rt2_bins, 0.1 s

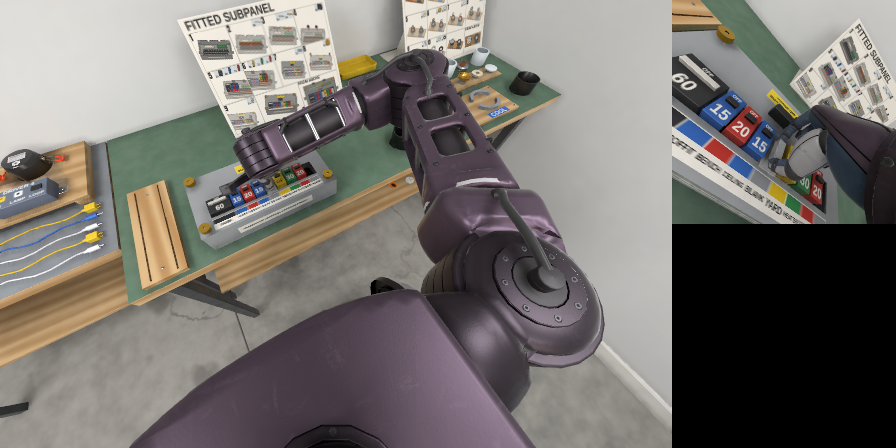R 500 -64 930, 1 -8 -100, 100 -2 1, 12, tips 13 22 104, 16 56 105, 6 38 53, -8 37 47, -19 35 43. Base. Camera 105 -35 1375, 41 -23 -88, -50 -87 0

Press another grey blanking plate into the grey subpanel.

0 128 128 130 128 128 128 255 128 128 128 128 128 128 128 128 128 128 128 128 128 128 128 128 128 128
